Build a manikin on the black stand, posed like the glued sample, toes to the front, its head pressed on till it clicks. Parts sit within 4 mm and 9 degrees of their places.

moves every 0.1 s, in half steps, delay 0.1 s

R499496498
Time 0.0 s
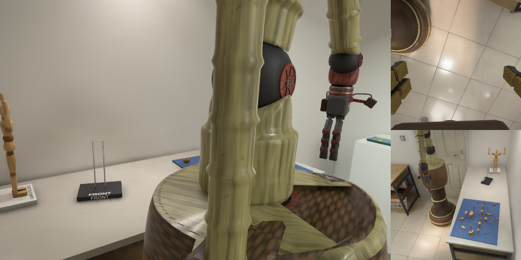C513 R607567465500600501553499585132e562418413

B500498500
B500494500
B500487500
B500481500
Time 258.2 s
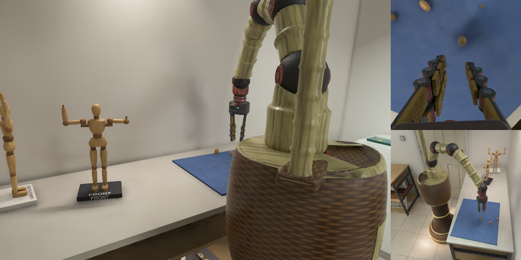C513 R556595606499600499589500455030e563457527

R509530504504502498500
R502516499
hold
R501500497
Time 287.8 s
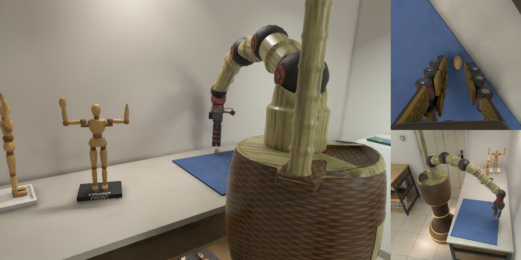C513 R531609637499600500506500600026e549491544

R505518497
R509538500503500501500
R508550498
R504540500502500499474
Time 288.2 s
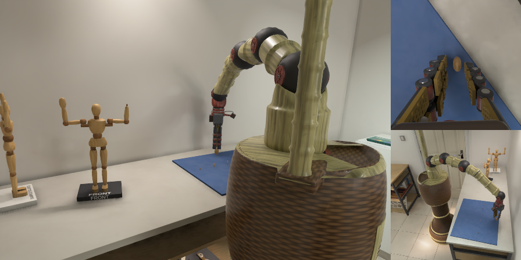C513 R532615637499600500506500600026e550496545

R501524497
R500514496
hold
hold
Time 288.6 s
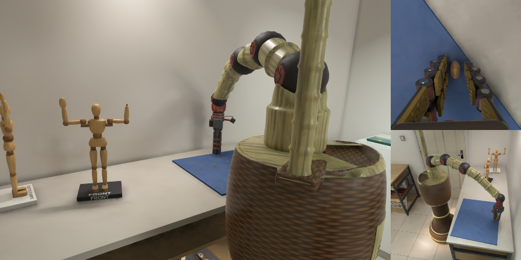C513 R532619637500600501506499600024e549499545

hold
hold
hold
R500496496
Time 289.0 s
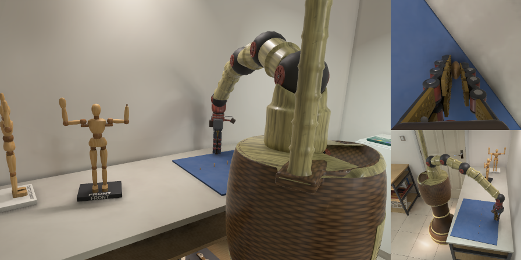C513 R532620637500600501506499600013e549500545

hold
hold
R492472484500508500500
R480448470500518500500
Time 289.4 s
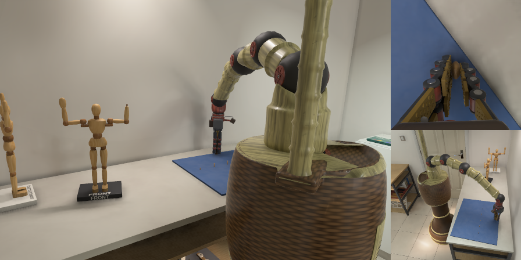C513 R532619636500600500508500600012e549498545

R460428448502534499500
R448430428499546498500
R439434419499552498500
R437434420497554499500
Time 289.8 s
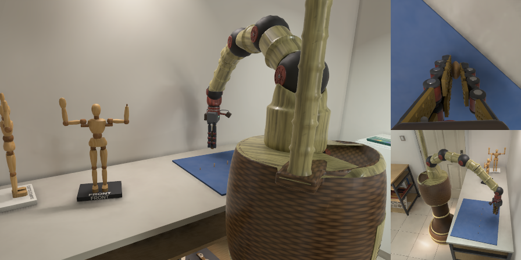C513 R522606624500600502535498594012e544478538

R440436421497554499500
R440436421496556500500
R440434421496554500500
R437434420497554499500
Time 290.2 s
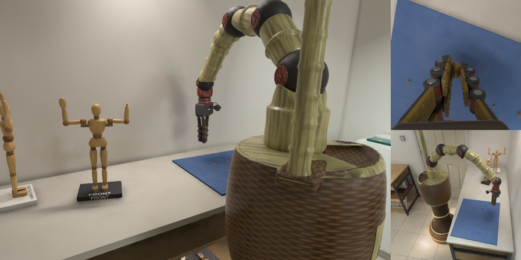C513 R511596611501600501564499577012e539466531

R437434420497554499500
R437436420497556499500
R438434422498556501500
R438434422498554501500
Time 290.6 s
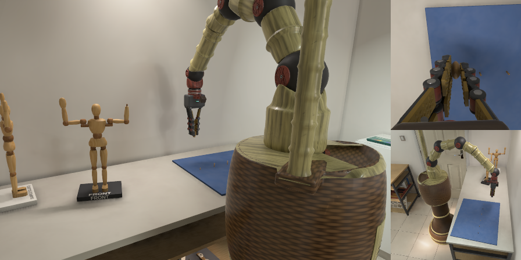C513 R499583595501600500588499548012e534452520

R439434419496554502500
R439436419496554500500
R437436420497556499500
R435436421497556499500
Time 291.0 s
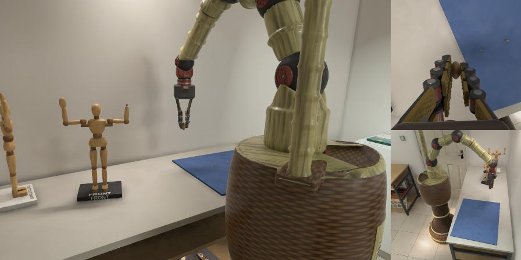C513 R486571579500600499599500513012e530441508

R435434421498554501500
R437434420496554502500
R437434420496554502500
R438434422496554502500
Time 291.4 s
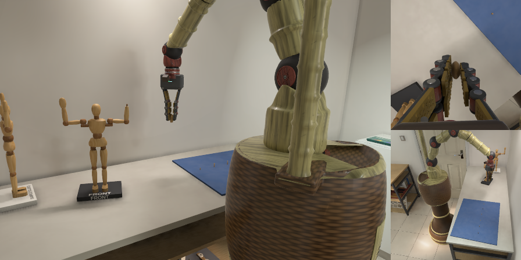C513 R472557561499600498596501470012e527430493

R436436423498554501500
R436436423498556501500
R437436420498556501500
R438434422499554503500
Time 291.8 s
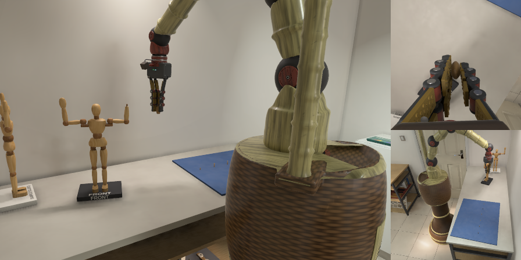C513 R461547548497600498580501441012e526424485

R438434422499554503500
R438436422499554503500
R439438423498554501500
R441440429498550501500
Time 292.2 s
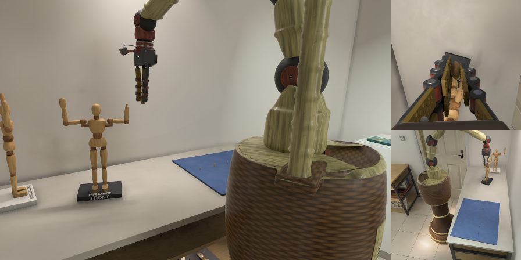C513 R449535532495600499553502415012e526419475

R453456443497542504500
R468474458497530504500
R484494477498518501500
R493500490500508500500
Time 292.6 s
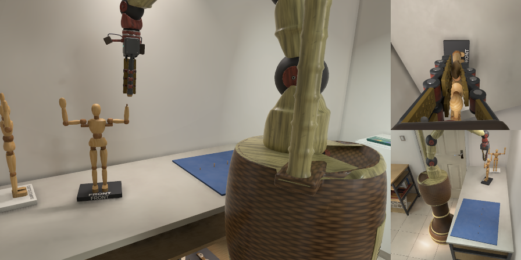C513 R439527520494600500528501404012e524416468

R499504498
hold
hold
hold
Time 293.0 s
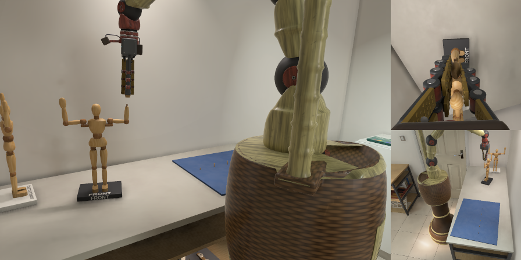C513 R439528520494600500527501404012e524417468

hold
hold
R506498504
hold
R506498504
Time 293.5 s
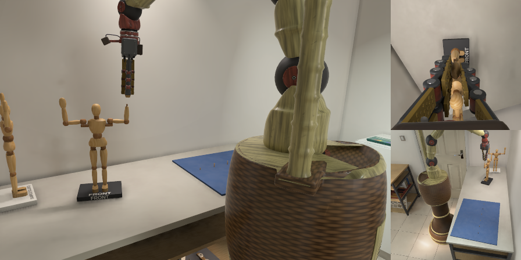C513 R439528520494600500527501404012e524417468

hold
hold
hold
R500506500498502501500
R497514499496504502500
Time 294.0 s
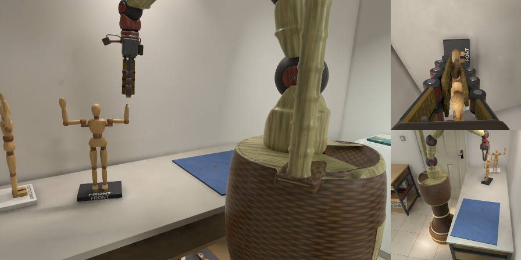C513 R439528520494600500527501404012e524417468

R498518501
R500514500
R502510499
R504508498
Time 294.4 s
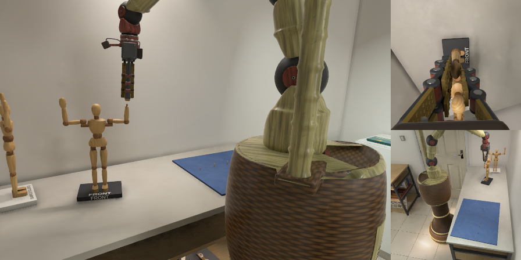C513 R438532521493600498525500403012e522418469

R503506501
R503506501
R503504501
R502504499
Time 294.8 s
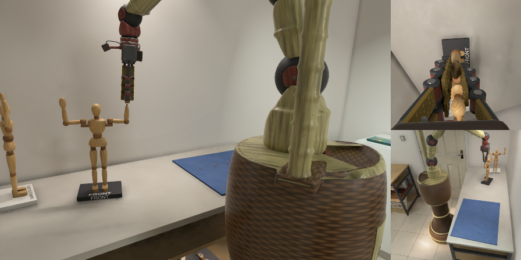C513 R438534520493600498525500403012e522419470

R504504498
R504504498
R503504501
R503504501
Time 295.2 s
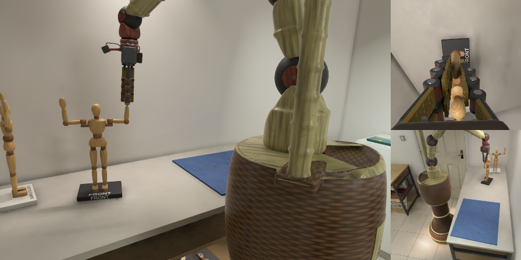C513 R438536520493600498525500403012e521419470

R503504501
R503502501
hold
hold
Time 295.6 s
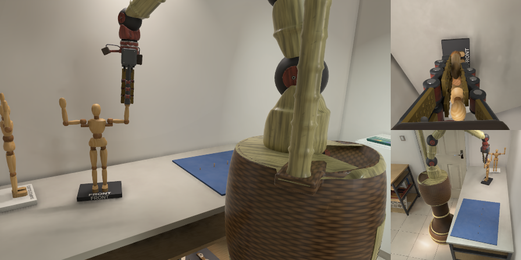C513 R438537520493600498525500403012e521419470

hold
R504496498500500500514
hold
hold
R503498501
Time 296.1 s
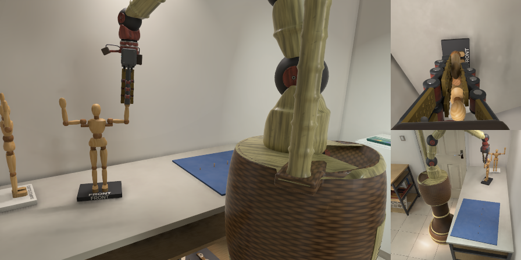C513 R438537520493600498525500403012e521419470

hold
hold
hold
hold
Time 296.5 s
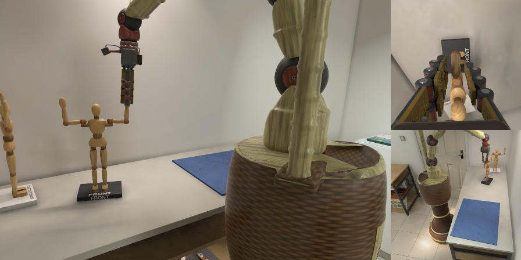C513 R438537520493600498525500403026e521420470

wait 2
R520476503
R539456510
R569448521
R594460531
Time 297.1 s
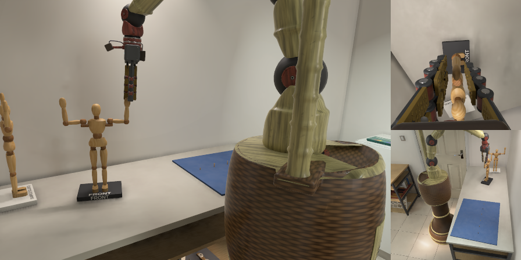C513 R444531522493600498525500403026e527416468

R607476542
R603486553499500498540
R600494559501500497540
R596496561501500497540
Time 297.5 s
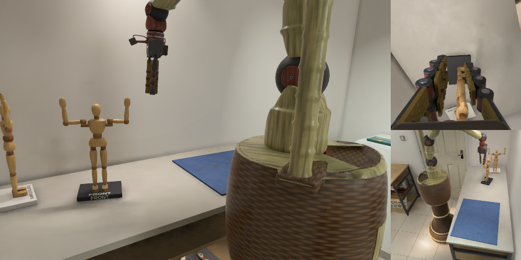C513 R462528530493600498525500403026e535412468

R596498561500500496540
R598498560500500496540
R599498562501500497540
R599496562503500496540
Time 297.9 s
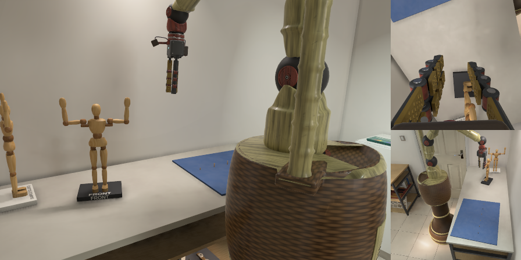C513 R481528543494600498525500403041e542411471

R597496563503500496540
R596496561503500496536
R596498561501500497500
R596498561
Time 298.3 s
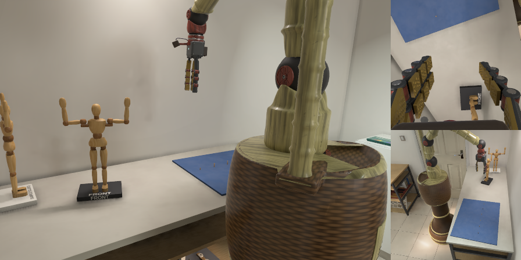C513 R502527558495600499525500403081e550411475

R596498561500500496500
R595496559
R595496559503500496500
R595496559503500496500
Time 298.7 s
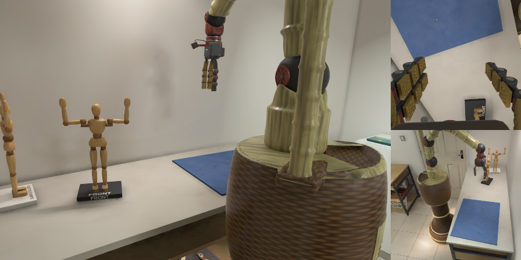C513 R519528569496600498525499403090e553412480

R595496559503500496500
R595496559
R592498559503500496500
R588500554
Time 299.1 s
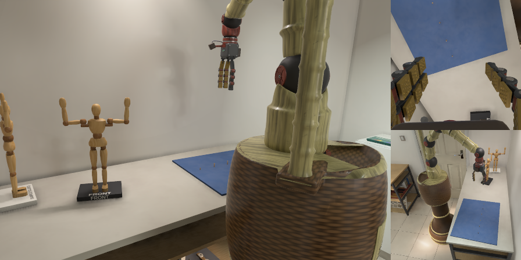C513 R540527583498600499525500403090e560415489

R568504542
R548506527
R524510512
R511508504
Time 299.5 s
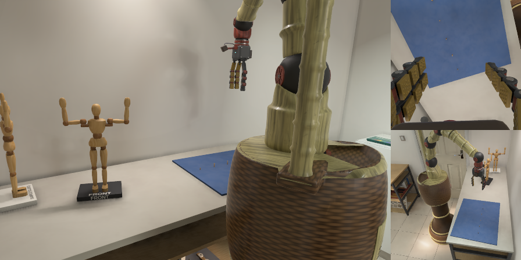C513 R551529590498600500525500403090e563418494

R503504496501500497500
hold
hold
hold
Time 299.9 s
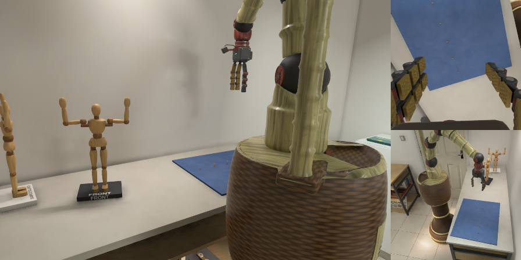C513 R551530590499600500525500403090e563418495

hold
hold
R497496495
hold
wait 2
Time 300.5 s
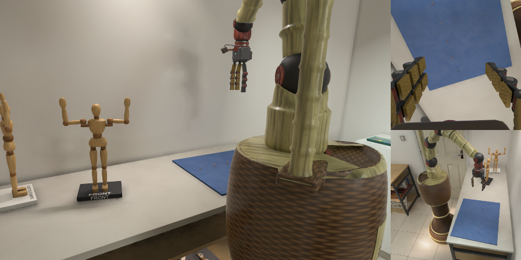C513 R550530590500600500525500403090e562418495

hold
hold
hold
hold
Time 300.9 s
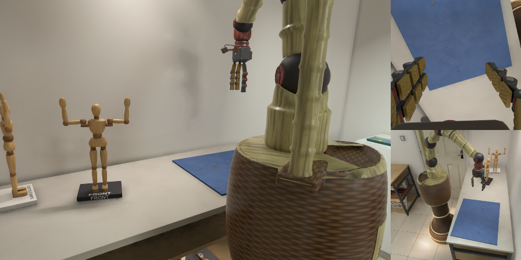C513 R551530590499600500525500403090e562418495

hold
hold
hold
hold
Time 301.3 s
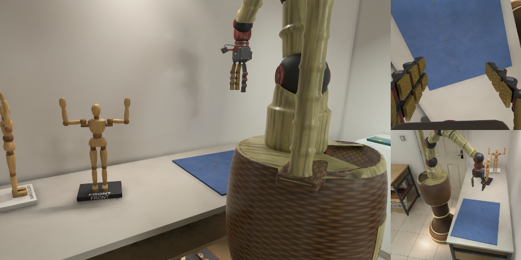C513 R550530590499600500525500403090e562418495

done
